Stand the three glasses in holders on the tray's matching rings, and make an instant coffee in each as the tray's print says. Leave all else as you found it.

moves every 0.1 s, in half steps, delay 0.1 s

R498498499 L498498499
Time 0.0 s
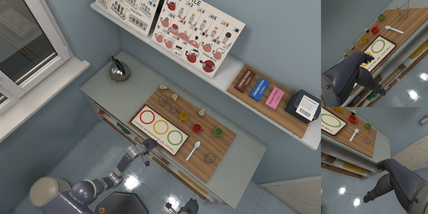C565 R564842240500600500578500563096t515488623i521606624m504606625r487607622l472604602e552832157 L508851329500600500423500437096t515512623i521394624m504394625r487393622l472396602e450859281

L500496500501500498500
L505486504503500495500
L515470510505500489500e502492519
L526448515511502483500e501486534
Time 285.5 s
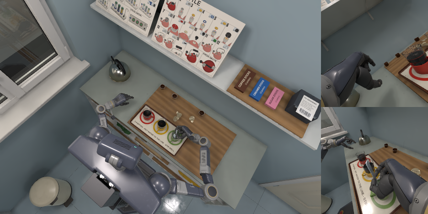C565 R554850358425566494490498599000t518535606i519557608m506545563r490543556l478542551e593812258 L468853425560571538440571462032t515486625i515421626m506456574r490460566l478461560e432870332

R519498507e503494512
R504498515e503498521
R489500517e502500519
R481498511
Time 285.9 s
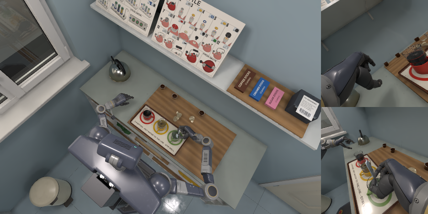C565 R558850359425566494490498599000t518535606i519557608m506545563r490543556l478542551e593811260 L468854425560571538440571462032t515486625i515421626m506456574r490460566l478461560e432870332

R475498501
R480498490
R491500482
R504500482
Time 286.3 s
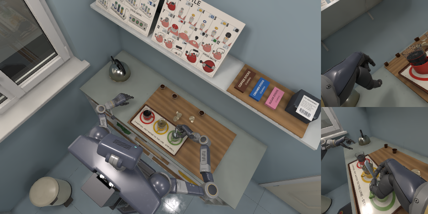C565 R554850360425566494490498599000t518535606i519557608m506545563r490543556l478542551e593811260 L468854425560571538440571462032t515486625i515421626m506456574r490460566l478461560e432870332

R516500486
R522498495
R520498505
R505498513
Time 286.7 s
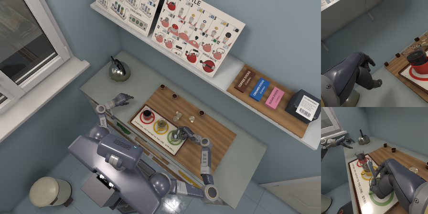C565 R557850357425566494490498600000t518535606i519557608m506545563r490543556l478542551e593812258 L468853425560571538440571462032t515486625i515421626m506456574r490460566l478461560e432870332

R493498519e504494524
R492500512
hold
hold
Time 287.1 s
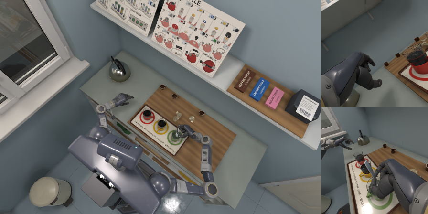C565 R557850361425566494490498599000t518535606i519557608m506545563r490543556l478542551e593811261 L468854425560571538440571462032t515486625i515421626m506456574r490460566l478461560e432870332

R499498497
hold
hold
hold
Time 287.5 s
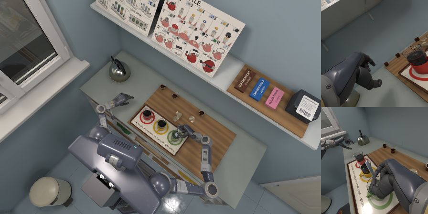C565 R557850360425566494490498599000t518535606i519557608m506545563r490543556l478542551e593811261 L468853425560571538440571462032t515486625i515421626m506456574r490460566l478461560e432870332

R500498500
hold
R498498499
hold
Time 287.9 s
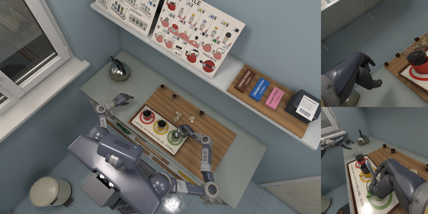C565 R557850361425566494490498599000t518535606i519557608m506545563r490543556l478542551e593811261 L468853425560571538440571462032t515486625i515421626m506456574r490460566l478461560e432870332

hold
R487498500
R476498499
R478500490
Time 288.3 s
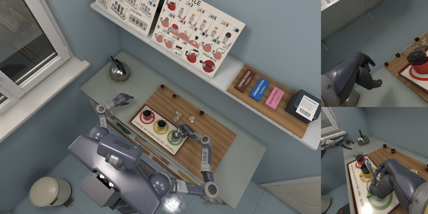C565 R556850361425566494490498599000t518535606i519557608m506545563r490543556l478542551e593811261 L468853425560571538440571462032t515486625i515421626m506456574r490460566l478461560e432870332

R489500481
R505498480
R519498485
R522500495
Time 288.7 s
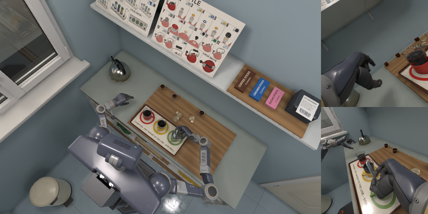C565 R554850358425566494490498599000t518535606i519557608m506545563r490543556l478542551e593812258 L468853425560571538440571462032t515486625i515421626m506456574r490460566l478461560e432870332

R519500507e503494512
R504498515
R491498518
R480498513
